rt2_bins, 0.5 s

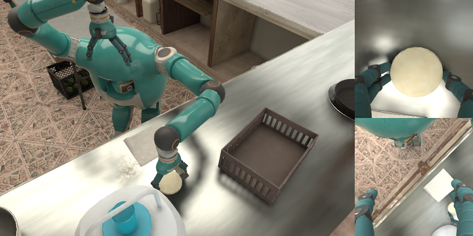R 298 58 296, 0 0 -100, 0 100 0, 126, tips 0 -75 146, 12 74 147, -12 74 147. L 593 329 16, -3 1 -100, 77 -64 -3, 88, tips 0 58 145, 12 -47 147, -12 -48 147. Camera 1063 426 816, -69 -11 -71, -15 99 0

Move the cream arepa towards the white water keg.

0 128 128 128 128 128 128 0 128 128 128 128 128 128 128 128 128 128 128 128 128 128 128 38 128 139 127 128 113 128 128 114 128
